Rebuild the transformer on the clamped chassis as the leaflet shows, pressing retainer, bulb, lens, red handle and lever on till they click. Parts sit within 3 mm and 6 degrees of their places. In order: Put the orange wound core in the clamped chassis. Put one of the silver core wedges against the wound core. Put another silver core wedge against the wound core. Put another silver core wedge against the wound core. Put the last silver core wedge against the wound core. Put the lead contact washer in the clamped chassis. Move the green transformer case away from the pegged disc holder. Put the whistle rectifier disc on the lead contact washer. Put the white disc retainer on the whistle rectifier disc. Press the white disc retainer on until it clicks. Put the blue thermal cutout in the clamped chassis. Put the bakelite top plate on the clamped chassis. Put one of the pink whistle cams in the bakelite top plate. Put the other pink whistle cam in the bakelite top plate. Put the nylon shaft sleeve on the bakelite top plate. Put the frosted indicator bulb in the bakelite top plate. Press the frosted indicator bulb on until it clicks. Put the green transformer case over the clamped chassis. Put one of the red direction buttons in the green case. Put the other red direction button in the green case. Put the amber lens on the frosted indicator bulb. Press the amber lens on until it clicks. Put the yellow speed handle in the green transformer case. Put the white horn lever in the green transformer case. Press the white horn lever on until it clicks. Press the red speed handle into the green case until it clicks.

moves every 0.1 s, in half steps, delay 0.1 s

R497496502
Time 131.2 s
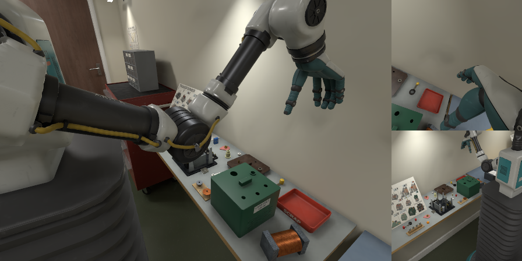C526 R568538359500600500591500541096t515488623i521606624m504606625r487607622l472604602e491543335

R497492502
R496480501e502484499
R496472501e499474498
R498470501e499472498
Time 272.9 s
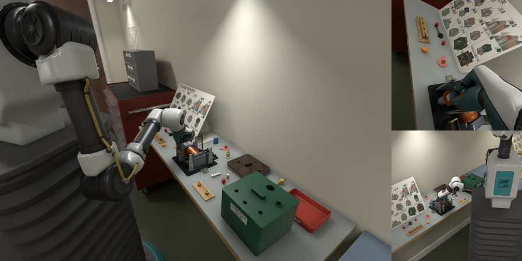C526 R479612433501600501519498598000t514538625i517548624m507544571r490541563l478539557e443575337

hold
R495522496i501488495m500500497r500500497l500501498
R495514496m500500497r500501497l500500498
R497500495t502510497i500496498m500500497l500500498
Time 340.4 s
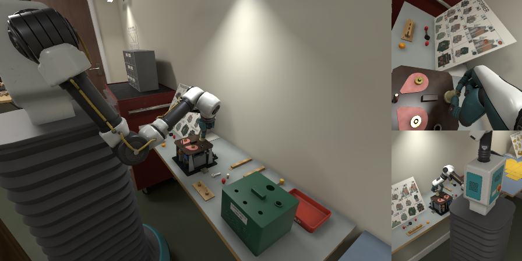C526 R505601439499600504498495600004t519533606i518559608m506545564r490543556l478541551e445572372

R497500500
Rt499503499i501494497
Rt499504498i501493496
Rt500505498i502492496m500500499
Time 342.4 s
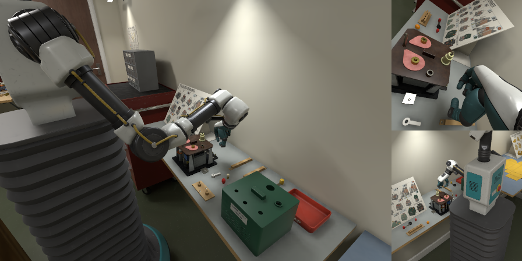C526 R524604421499600501477499597011t518529606i518565608m506543574r490539565l478538559e463563362

R532560424499492498500
R522562431
R510558441
R501544460
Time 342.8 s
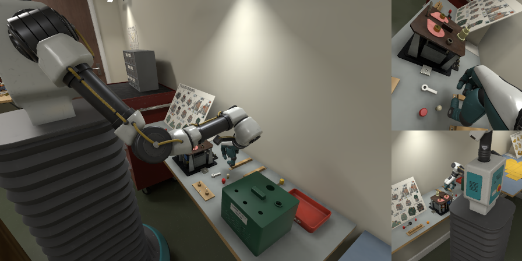C526 R531618404499600500473500596011t518529606i518565608m506543574r490540566l478539559e468559353

R497526478
R497508492
R498500497
R497496500500498500500
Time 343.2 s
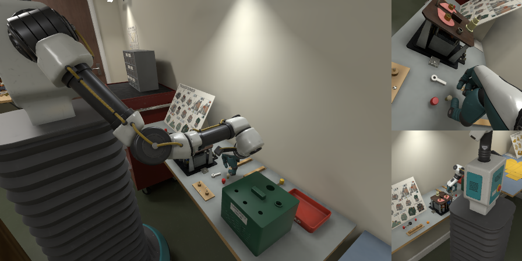C526 R531622401500600500473500596011t518529606i518565608m506543574r490540566l478539559e467559353

hold
hold
R499504498
R498512497
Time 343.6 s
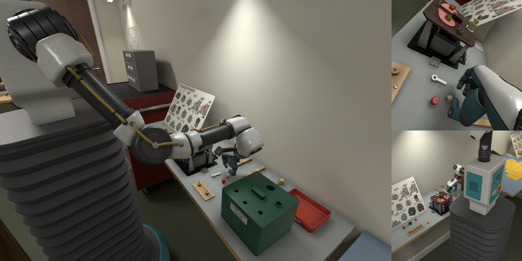C526 R531622401500600500472500596011t518529606i518565608m506543574r490540566l478539559e468559353

R498524497
R499530498t500505500i500495500
R497526500
R497516500i501494500
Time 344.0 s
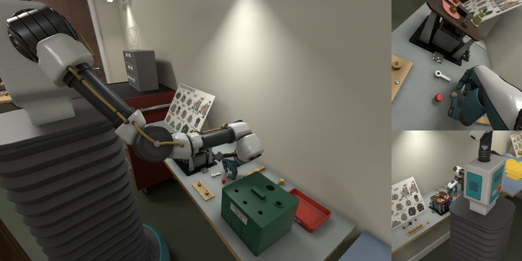C526 R531629400499600500472500596005t518533606i518562608m506543574r490540566l478539559e468559355

R497506500499500498500i501494500
Rt500501500i501494500
Rt500497500i500499499
Rt501504497i501495496m500500499r500500499l501500499
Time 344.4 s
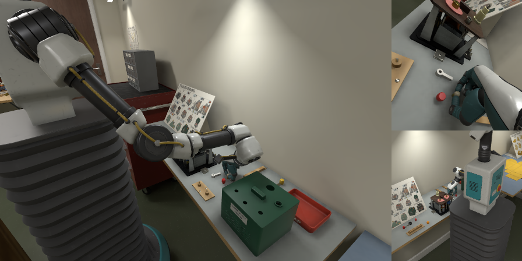C526 R531630400500600500472500596003t518533607i519557609m506543574r490540566l478539559e468559356

Rt501511494i502491493m500500497r500500497l501500497
Rt501515492i502488492
Rm500500497r500500497l501500497
R498494501t502513494i501487493m500500497r500500497
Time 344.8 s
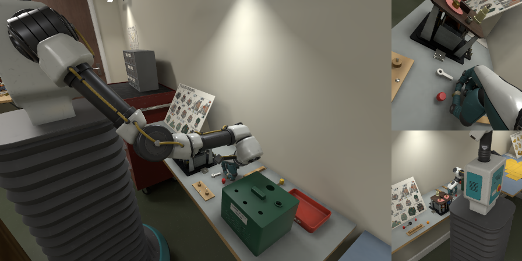C526 R531630400500600500472500596000t517536604i521556606m506543571r490540563l479539556e468559356

R498488501t503512495i500486493m500500497l500500498
R498482501m500500497r500500497l500500498
R497478500m500500497l500500498
R497478500i502486491m500500497r500501497l500501498
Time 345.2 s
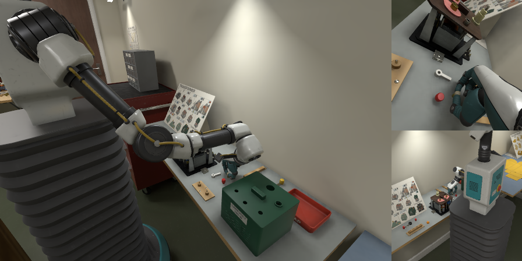C526 R531627401500600500472500596000t517536605i520556608m506543567r490540559l479540554e468559355

hold
Rm500501497l500501498
Rr500501499
R497496502
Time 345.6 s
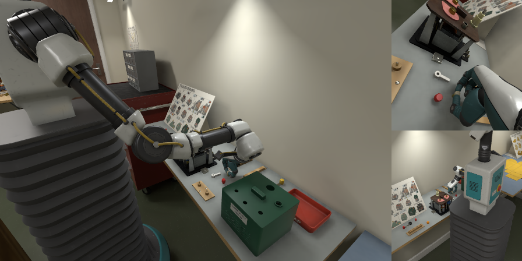C526 R531626400500600500472500596000t517536605i519556608m506544563r490541557l478541551e468559354

hold
R492488503m500501499r499501499l500501500
R489476508
R478456518503500500500
R466434529
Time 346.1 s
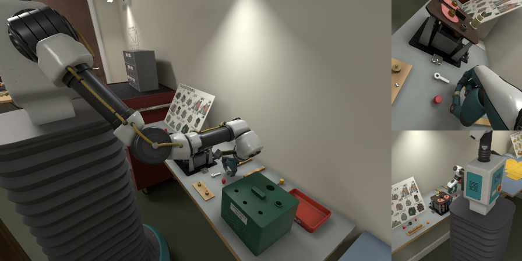C526 R530623402500600500472500596000t517536605i519556608m506545562r490542556l478542551e466560352

R455416534504500502500
R453408538504500502500
R450414540505500504500
R446426545507500503500
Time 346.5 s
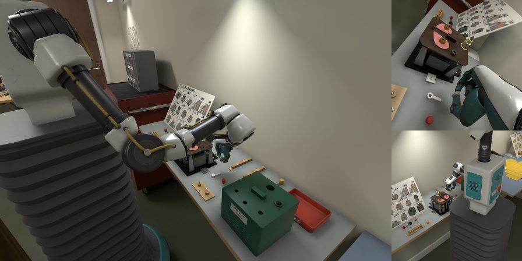C526 R523609408499600502472498596000t517536605i519556608m506545562r490542556l478542551e463561347

R441448552507500503500
R434476559507500503500
R439498553505500504500
R453508541504500502500
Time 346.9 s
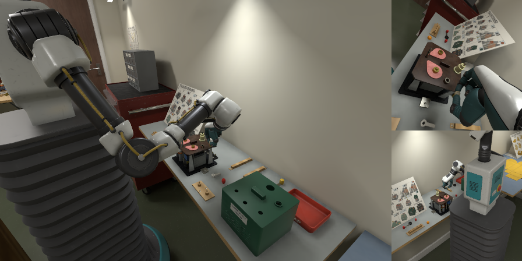C526 R511599418498600507472493596000t517536605i519556608m506545562r490542556l478542551e458565347

R471506525
R486502512503500500500
hold
hold
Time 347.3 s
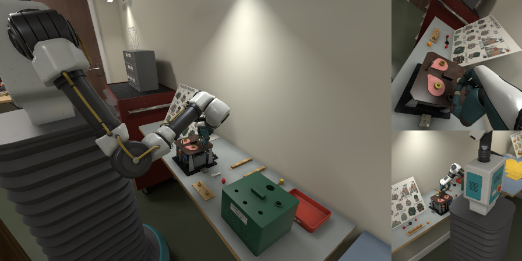C526 R505600424497600509473491596000t517536605i519556608m506545562r490542556l478542551e453568351

hold
hold
R498502501
R497508500
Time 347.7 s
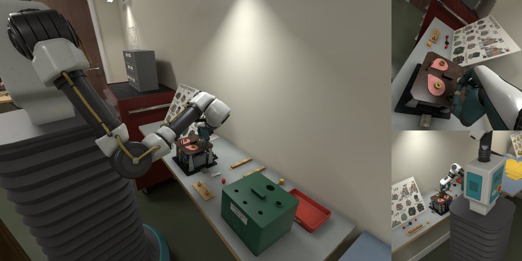C526 R505600424497600509473490596000t517536605i519556608m506545562r490542556l478542551e453568351

R497510500
R497510500
R498508501
R498510501
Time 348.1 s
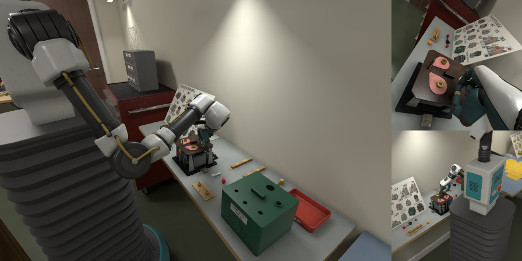C526 R505603423497600509473490596000t517536605i519556608m506545562r490542556l478542551e452568351

R498510501
R498508501
R498504501t504512494r500501500
R498496501
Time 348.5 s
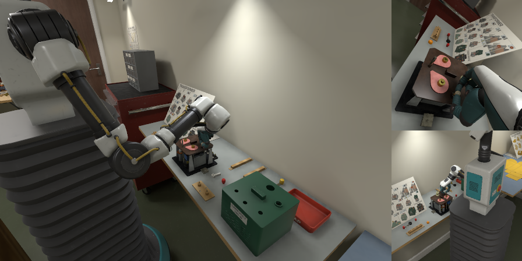C526 R505605423497600509473490596000t517536605i519556607m506545562r490542556l478542551e452569351

hold
hold
hold
hold
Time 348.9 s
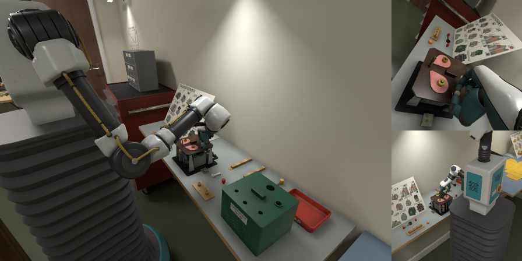C526 R505605423497600509473490596000t519535605i519556607m506545562r490543556l478542551e452569352

hold
R497496500t501508497i502491495
R497494500t500501499i500498499
R497494500t500498500i499501500
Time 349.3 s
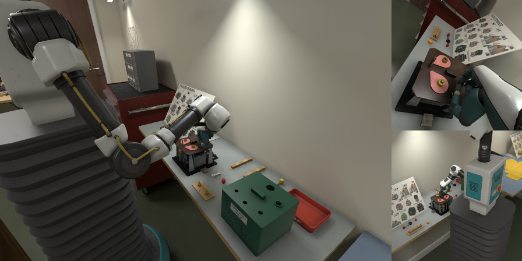C526 R505604423497600509473490596001t519535605i521556608m506545562r490543556l478542551e452569351

R498494501t501496501i499503500
R498492501t500494501i499506499m500499502r500499501l500499501
R498488501t499494501i499507499m500498506r500500503l500500503
R498482501t499499500i499504500m500498507r500498506l500499504
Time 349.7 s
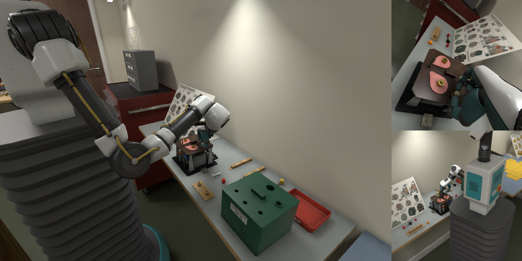C526 R505604423497600509473490596008t519530606i519561607m506545564r490542557l478541552e452569351

R498478501t499501500m500499507r500499503
R498478501t499502500m500500506r500497504l501498504
R498484501r500498503
R498490501r500499503l501499503
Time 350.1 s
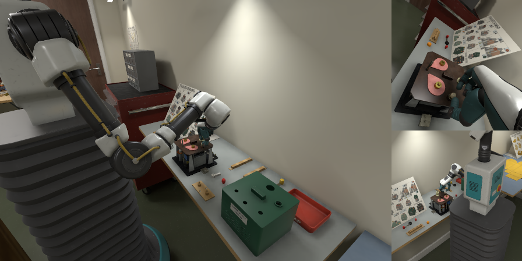C526 R505600423497600509473490596009t518530606i518564608m506543573r490540563l478540557e453568351

hold
Rr500501501l500500502
Rt500505500i500495500m500500501r500501501
hold
Ri500495500r500500501
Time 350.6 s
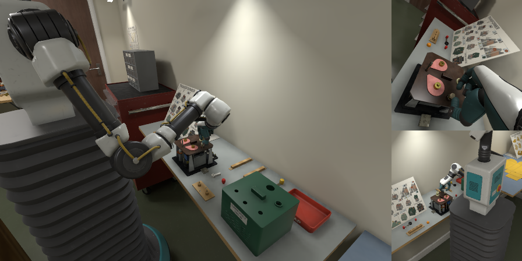C526 R505600423497600509473490596005t518533606i518561608m506543574r490540565l478539560e453568350

Ri501495500
Rt500501500i501495500
Rt500502500i501495500
Rt500502500i500495500
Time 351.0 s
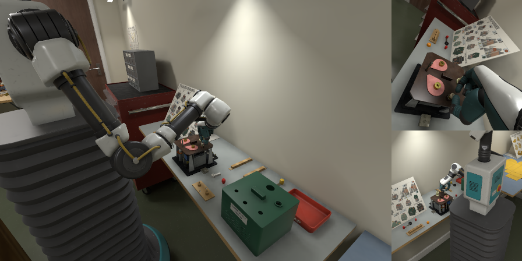C526 R505600423497600509473490596000t518536606i519555608m506543574r490540566l478539560e453568350

Rt500503500
Rt500503500
R496498501493500497500t500504500
R496500501489500495500t500505500
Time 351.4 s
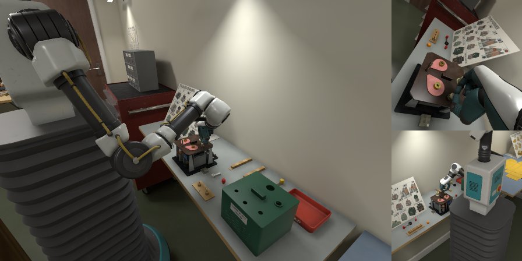C526 R505600423497600509473490596000t518538607i519552608m506543574r490540566l478539560e453568350

R497498502487500495500t500501499i501498499
R498498501488500496500t500502498i501496498m500500498r500500498l501500498
Rm500500497r500500497l501500497
Ri500497498m500500497r500500497
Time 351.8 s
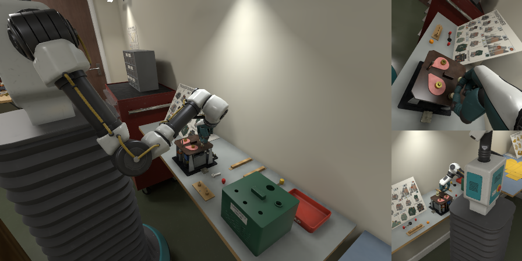C526 R505600423500600501472499596000t517540606i520551608m506543573r490540565l479539559e452569356

Rm500500497r500500497l500500498
Rm500500497r500501498l500501498
Rr500501498
R497502502
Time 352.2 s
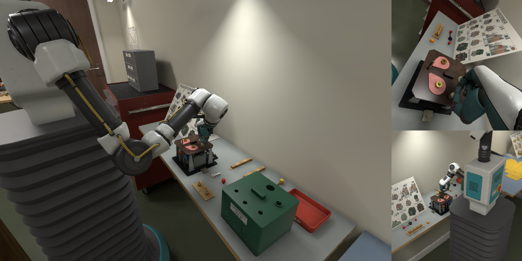C526 R505600423500600500473500596000t517540606i519551608m507543569r490540562l479540556e452569356

R497510502499500498500i500498499
R497516502t500502499
R498516501m500501499
R499518498t501505498i501496498
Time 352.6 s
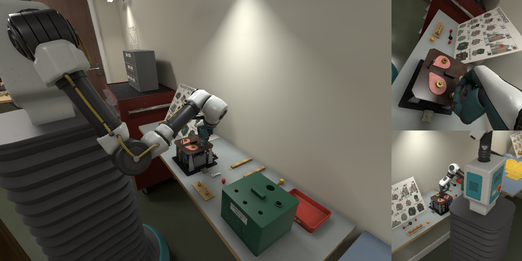C526 R505601423501600500472500596000t517539606i519550607m507543569r490541561l479540555e451570357

R499516498t501508497i501494497m500501498r500501498l500500498
Ri501493497m500500497r500501497
R497514500m500500497l500501498
R497516500m500500497r500501498l501501498
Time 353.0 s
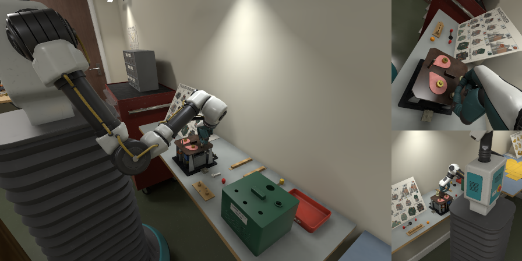C526 R505602423501600500472500596000t517540605i521550606m507544566r490542559l478540554e451570357

Rr500501498l500501498
R497516500i499495498m500501498
hold
hold
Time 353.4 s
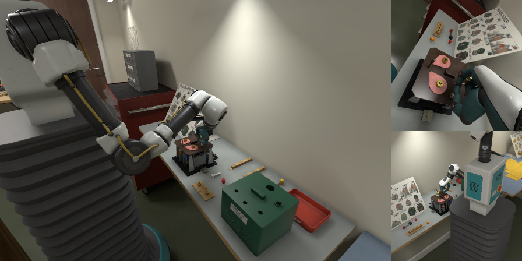C526 R505602423501600501472500596000t517540604i522549605m507545563r490542557l478541551e451570357

R497508500
R498500497
R504488488498498501500
R511476475498496501500r499501499
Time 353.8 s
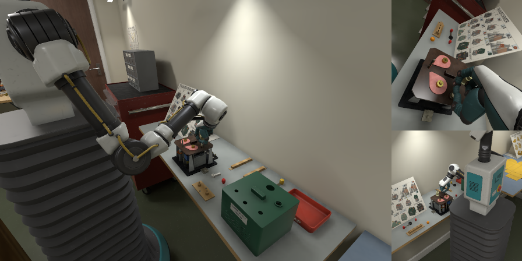C526 R505602423500600500472500596000t517541605i523549606m507545563r490542557l478541551e452569356

R524472451500492500500
R536476426500490500500
R544484407500488500500
R548486402501486502500
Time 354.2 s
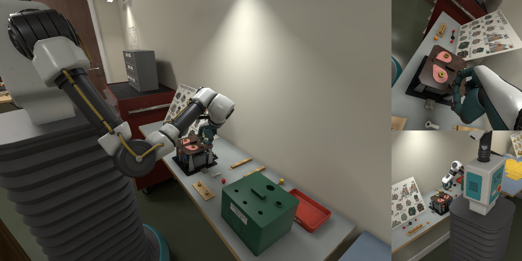C526 R509598414500600499468501595000t517541606i523549607m507545563r489543556l478542551e458565346

R550488401501484502500t501499500i497502500m500499503r500499502l501499501
R549490404500484500500t499485504i495516503m500498507r500499504l501497503
R549490404498486501500t498477504i495527504m500500508r501497507l501498507
R550490401498486501500t498477503i496526503m500499508r500498507
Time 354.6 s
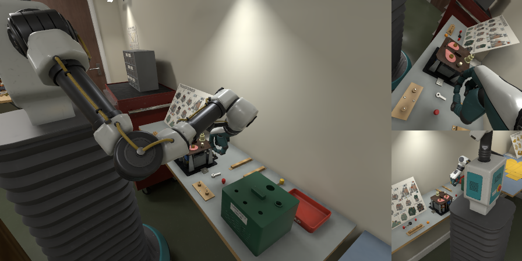C526 R521596391500600500457500590004t517532608i520559609m507544568r490542559l479539554e469549327

R550490401500488500500i496515500r500499505
R550494401500492500500t500494499l500500502
R550496401498494501500r500500502
R549496404r500500501
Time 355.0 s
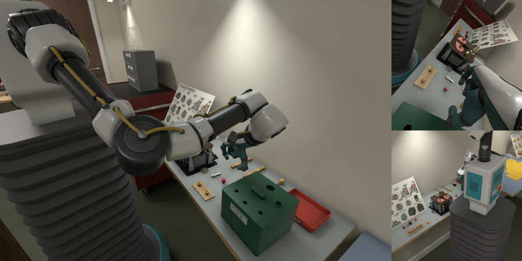C526 R532595371499600500451500587032t515514609i515580610m507543574r490540565l478539559e474540323

R547496408499498498500
R543496413499498498500
R533498432
R519498457
